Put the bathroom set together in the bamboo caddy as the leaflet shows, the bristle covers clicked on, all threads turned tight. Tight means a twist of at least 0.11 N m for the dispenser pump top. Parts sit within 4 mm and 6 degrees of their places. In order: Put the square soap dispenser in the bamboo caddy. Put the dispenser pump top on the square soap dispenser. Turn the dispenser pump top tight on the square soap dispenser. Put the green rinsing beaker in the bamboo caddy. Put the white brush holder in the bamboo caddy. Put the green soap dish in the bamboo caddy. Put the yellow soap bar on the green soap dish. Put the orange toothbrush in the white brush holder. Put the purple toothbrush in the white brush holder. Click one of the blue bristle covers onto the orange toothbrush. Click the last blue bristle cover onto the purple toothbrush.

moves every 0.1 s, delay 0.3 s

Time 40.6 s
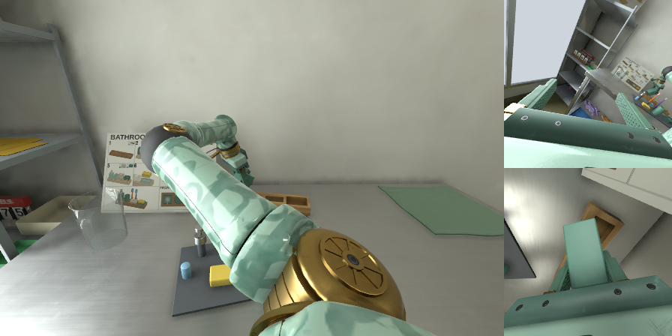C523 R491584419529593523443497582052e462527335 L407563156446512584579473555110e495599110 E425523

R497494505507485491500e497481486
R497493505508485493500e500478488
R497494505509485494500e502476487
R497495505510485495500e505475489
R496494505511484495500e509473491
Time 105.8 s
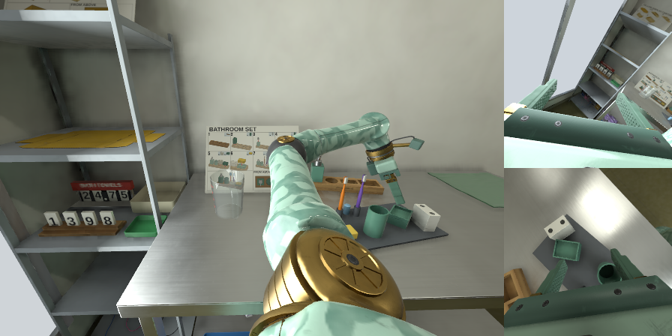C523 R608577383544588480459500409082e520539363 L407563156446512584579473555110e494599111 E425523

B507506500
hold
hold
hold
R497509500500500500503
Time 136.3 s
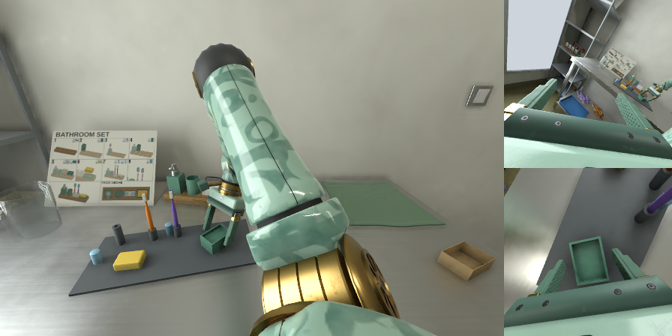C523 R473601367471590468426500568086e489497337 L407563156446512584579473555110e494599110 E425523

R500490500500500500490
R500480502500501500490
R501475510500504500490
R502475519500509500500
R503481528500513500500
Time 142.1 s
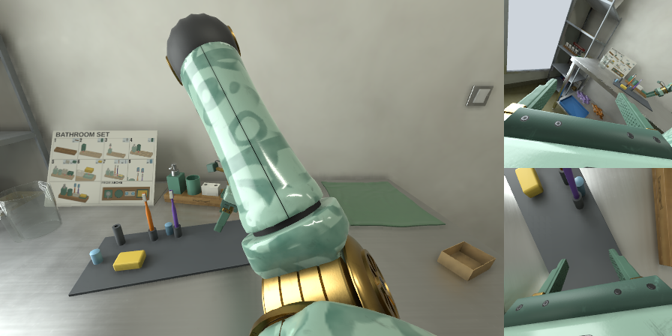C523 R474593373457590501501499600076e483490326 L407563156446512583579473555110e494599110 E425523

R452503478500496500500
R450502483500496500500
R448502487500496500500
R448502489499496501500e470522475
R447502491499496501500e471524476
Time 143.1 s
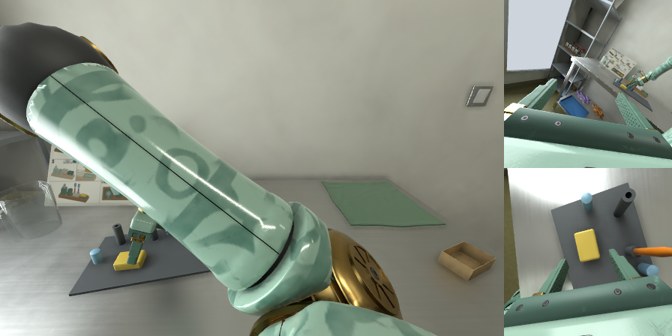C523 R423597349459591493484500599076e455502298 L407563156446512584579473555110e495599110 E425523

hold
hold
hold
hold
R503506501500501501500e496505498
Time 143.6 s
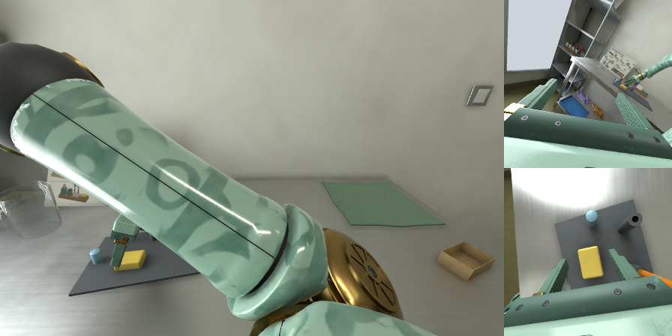C523 R418597349458591493483500599076e454503297 L407563156446512584579473555110e494599110 E425523

R506512502e491513498
R505515501
R503515500
R503510500
R501504500
R500501500
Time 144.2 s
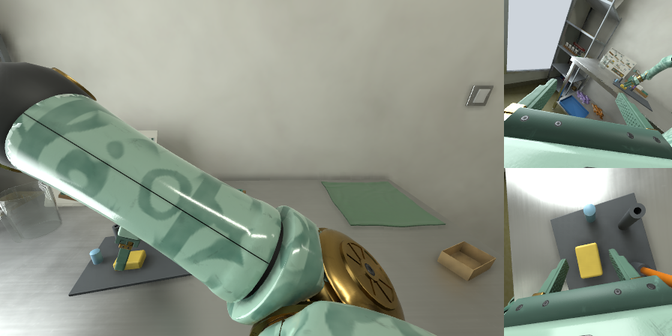C523 R419601349457590493484500599076e452507297 L407563156446512584579473555110e495599110 E425523

hold
hold
hold
R501499500500500500460
R501499500500500500460
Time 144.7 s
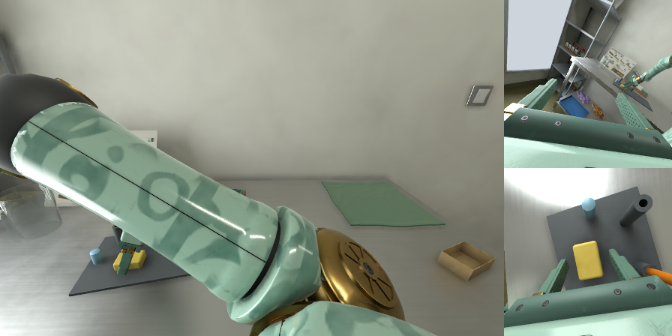C523 R419604349457590493484500599076e451509298 L407563156446512584579473555110e495599110 E425523

R500500500500500500460
R500500500500500500490
R501494500500500500490
R501484500500500500490
R506473501
R516465502500501500500
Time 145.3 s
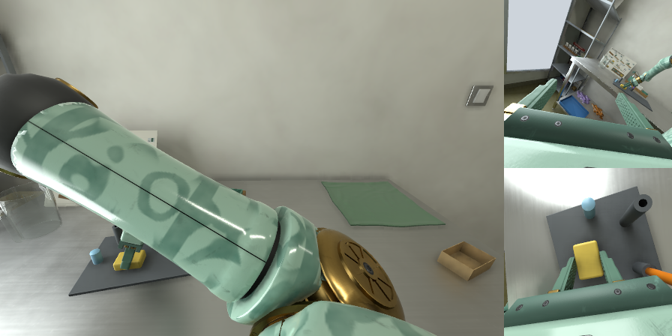C523 R419604349457590493484500599043e451509298 L407563156446512584579473555110e494599110 E425523

R529468503500502500500
R542479505500503500500
R549490507499504500500
R551496509499504500500e521482518
R552498511500503499500e523483522
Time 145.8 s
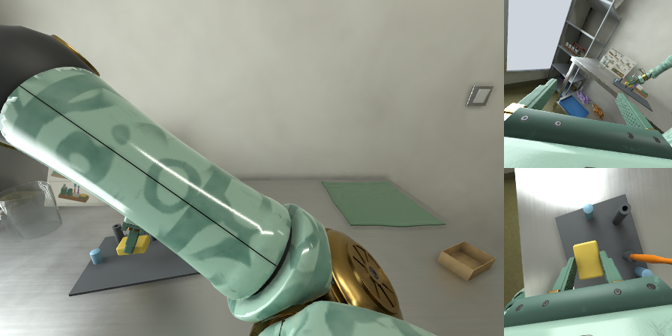C523 R428590350457590494486500599043e459497295 L407563156446512584579473555110e494599110 E425523

R551498514500503499500e522487524
R549497519500504499500e522490527
R547498524500505499500e522493529
R544498529500505499500e522497531
R540498534500504500500e521502533
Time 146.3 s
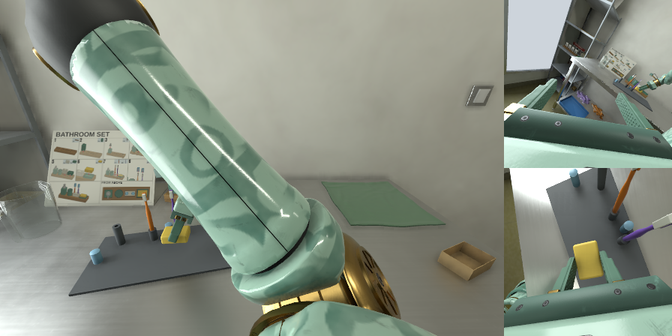C523 R452587355457590497492500600043e468490304 L407563156446512584579473555110e494599110 E425523

R534497539500505500500e518506532
R529497545500505499500e516510532
R522497548501505499500
R515497551501505500500
R509497552501504500500
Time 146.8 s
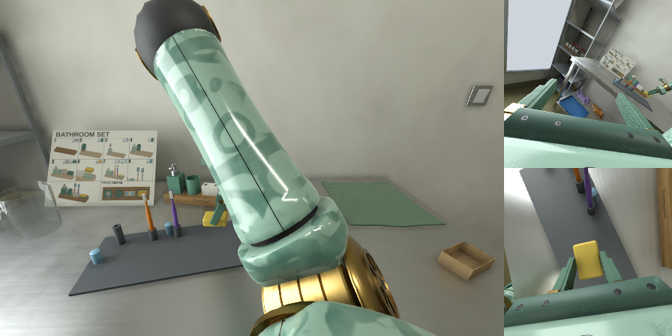C523 R474586372457590500501501600043e480489321 L407563156446512584579473555110e494599110 E425523

R504498552501504500500
R500498552501504500500
R496497553501504500500
R494498553501504500500
R493499552501504500500
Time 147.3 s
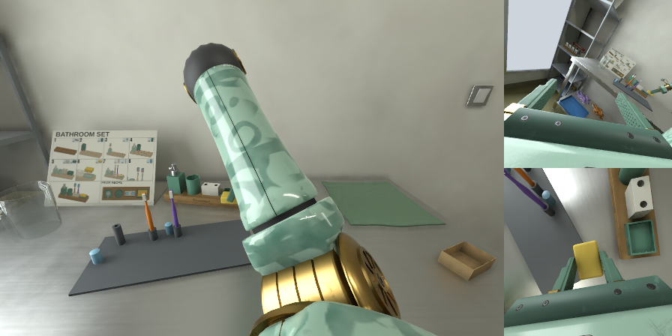C523 R482585398458591503508501600043e486499337 L407563156446512584579473555110e494599110 E425523

R494505542501503501500
R496515524502502501500
R498517510
R498509503
R498503501
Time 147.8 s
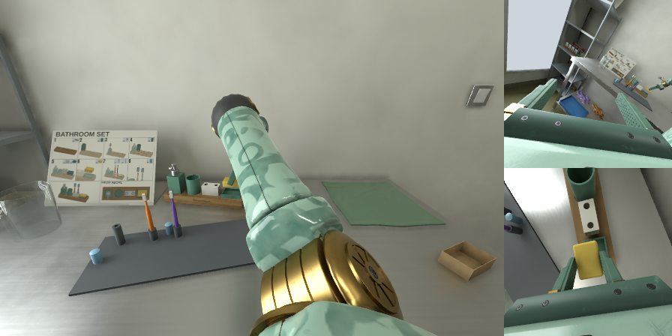C523 R480585424459591505514502599043e493517352 L407563156446512584579473555110e494599110 E425523

hold
hold
hold
hold
hold
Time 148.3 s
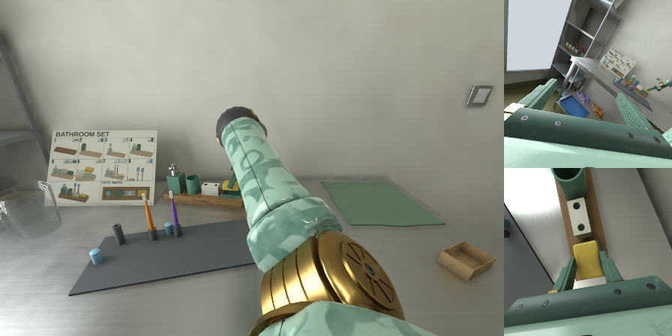C523 R479590427458591507516500599043e493521354 L407563156446512584579473555110e494599110 E425523

R501506499500500501500
R502512499
R502515499500499501500
R501513500
R500507500
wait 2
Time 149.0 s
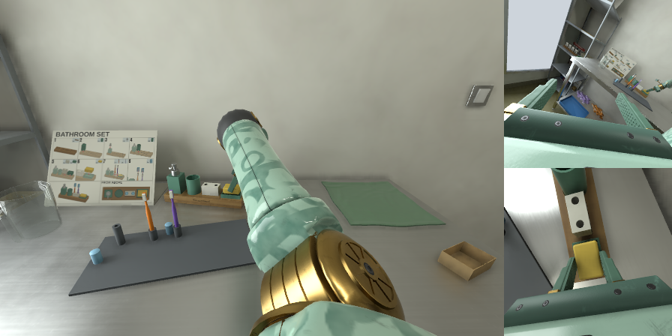C523 R479594427457590506515500599043e494523355 L407563156446512584579473555110e494599110 E425523

R500500500500500500521
hold
hold
hold
R500494499
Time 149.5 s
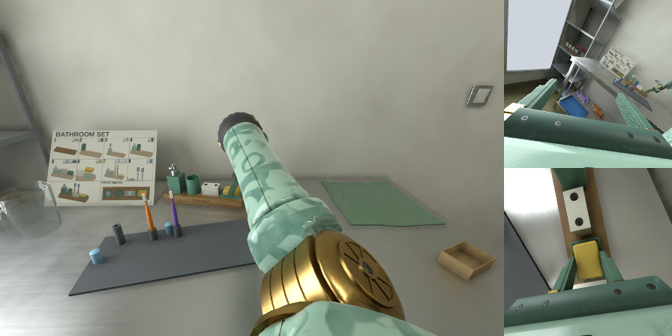C523 R479596427457590506515500599065e494524355 L407563156446512584579473555110e494599110 E425523

R500484499
R496475495500503500500
R489470489500507500500
R482472482500512499500
R476479476499516498500
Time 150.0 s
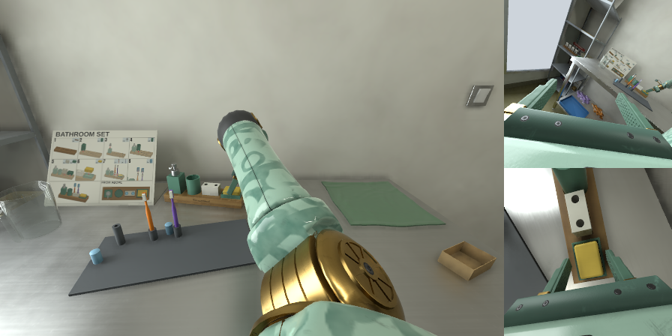C523 R479594427457590506515500599064e493522355 L407563156446512584579473555110e494599110 E425523

R472483473499518499500
R472485472500518499500
R472485472500518499500
R472485472499518499500
R472486472498518499500
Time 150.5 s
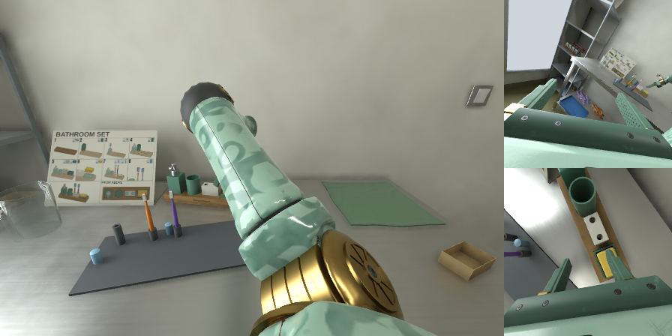C523 R467580415461591517540500592064e474507336 L407563156446512583579473555110e495599110 E425523

R472485471499518499500
R472485471499518499500
R472485471499518499500
R472485471499518499500
R473485471499518499500
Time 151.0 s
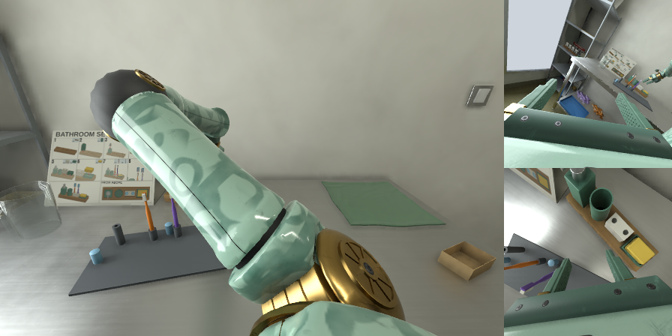C523 R452572400471592528569500573064e456508313 L407563156446512583579473555110e494599110 E425523

R472485471498518500500
R472486471498518500500
R473486472499517500500
R474487472499517500500
R479494477498515500500
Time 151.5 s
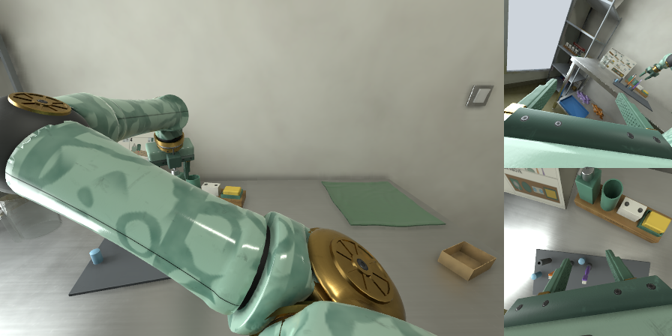C523 R437565385482593533589500546064e447515292 L407563156446512583579473555110e495599110 E425523

R486505485499510500500
R493510493e498506492
R498507497499501500500
R500502499
hold
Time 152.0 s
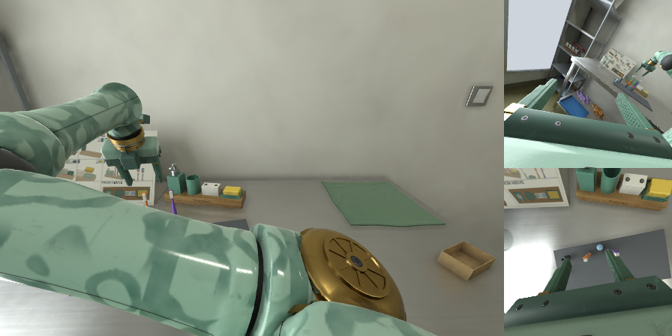C523 R426562373492593536598500522064e444521283 L407563156446512584579473555110e495599110 E425523

hold
hold
hold
hold
R500509502501500500478
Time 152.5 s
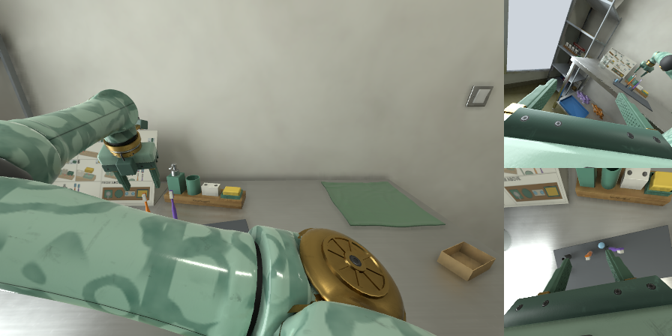C523 R426564373492593535598500522064e444522283 L407563156446512584579473555110e495599110 E425523

R499519504
R498530503
R499536501
R500539500
R501536500
R501529500
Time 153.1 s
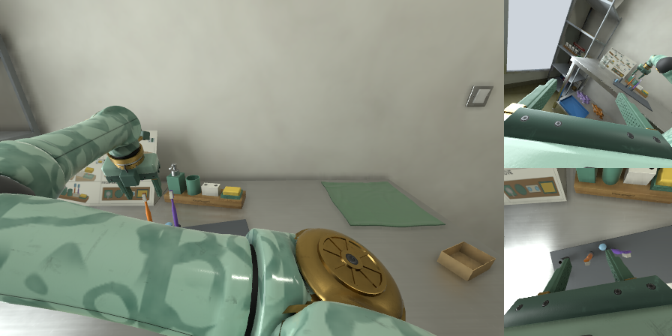C523 R425576374492593535598500522042e442528283 L407563156446512584579473555110e495599110 E425523

R501521499
R500512499
R500505500
hold
hold
